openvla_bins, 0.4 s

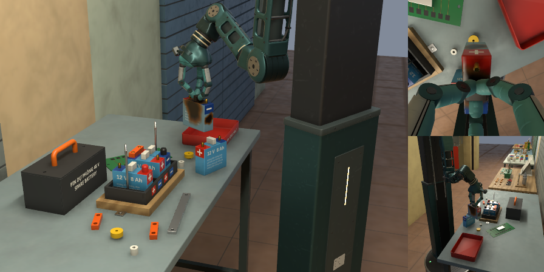R -25 -126 1652, 0 94 34, 98 -7 20, 6, tips 0 -6 149, 6 3 149, -19 11 150. Base. Camera 1450, 0 -94 -35

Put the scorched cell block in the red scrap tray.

144 114 202 128 157 140 37 128 128 128 128 128 128 128 128 128 128 128 128
